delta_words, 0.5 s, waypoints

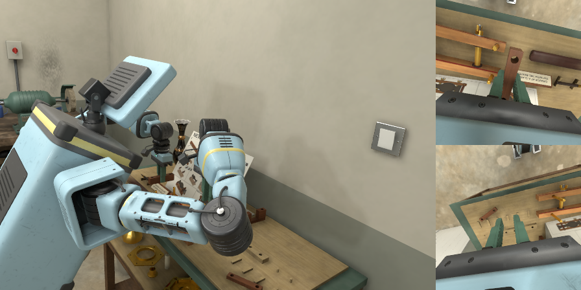R 4 450 885, 0 100 0, -59 0 81, 22. L -202 582 1308, 0 100 -1, -57 1 82, 19. Base. Camera 1487, 2 30 95, 100 -7 0

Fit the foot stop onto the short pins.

R right 0 L right 13 down 2 near 19 cw 1 close 19 B500500500
